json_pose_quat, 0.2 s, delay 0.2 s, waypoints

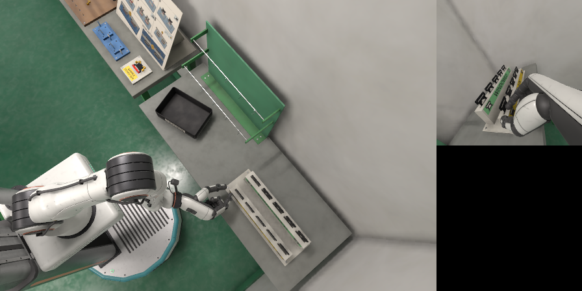R 541 -263 70, 90 -4 -44, -4 -100 2, 7, tips 21 46 176, 22 86 178, 9 62 105, -14 57 94, -30 56 85. Base. Camera 434 -340 1186, 18 22 -96, 79 -61 0
{"arm": {"position": [0.541, -0.263, 0.070], "rotation": [0.016, 0.848, -0.012, 0.529], "gripper": 0.007, "thumb": [0.021, 0.046, 0.176], "index": [0.022, 0.086, 0.178], "middle": [0.009, 0.062, 0.105], "ring": [-0.014, 0.057, 0.094], "little": [-0.030, 0.056, 0.085]}, "base": [0.000, 0.000, 0.000]}

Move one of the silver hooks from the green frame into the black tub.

{"arm": {"position": [0.568, -0.117, 0.105], "rotation": [0.017, 0.847, -0.011, 0.531], "gripper": 0.003, "thumb": [0.022, 0.049, 0.176], "index": [0.022, 0.083, 0.177], "middle": [0.009, 0.062, 0.104], "ring": [-0.014, 0.057, 0.093], "little": [-0.031, 0.056, 0.084]}, "base": [0.000, 0.000, -0.001]}
